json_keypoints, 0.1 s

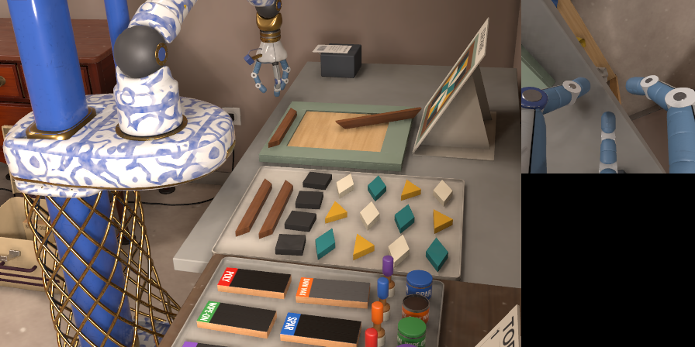R 181 581 846, 1 1 -100, -49 87 0, 45, tips 0 -30 146, 26 15 147, -26 16 147. Base. Camera 718 -1303 1594, -27 84 -46, 96 27 -7
{"arm": {"points": [180.6, 580.2, 965.9, 197.2, 552.9, 845.7, 165.3, 609.6, 846.0], "thumb": [0.0, -30.5, 146.2], "index": [26.5, 15.3, 146.6], "middle": [-26.2, 15.6, 146.6]}, "base": [0.0, 0.0, 0.000]}

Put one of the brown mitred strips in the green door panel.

{"arm": {"points": [181.2, 579.6, 975.5, 197.8, 552.3, 855.4, 165.9, 609.0, 855.7], "thumb": [0.0, -30.6, 146.2], "index": [26.7, 15.0, 146.8], "middle": [-26.2, 15.7, 146.6]}, "base": [0.0, -0.1, 0.000]}
